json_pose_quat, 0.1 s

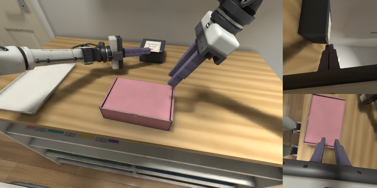R 448 -30 136, 1 42 -91, 100 -3 0, 29. L 682 80 82, 47 -88 -10, 20 0 98, 0. Base. Head 10 48. Camera 147 14 384, 66 12 -74, 17 -98 0
{"right": {"position": [0.448, -0.030, 0.136], "rotation": [0.151, -0.700, -0.681, -0.154], "gripper": 0.029}, "left": {"position": [0.682, 0.080, 0.082], "rotation": [0.664, 0.699, 0.242, 0.106], "gripper": 0.000}, "base": [0.000, 0.000, 0.000], "head": [0.174, 0.836]}

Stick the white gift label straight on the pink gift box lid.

{"left": {"position": [0.681, 0.082, 0.091], "rotation": [0.660, 0.702, 0.247, 0.103]}, "head": [0.172, 0.833]}
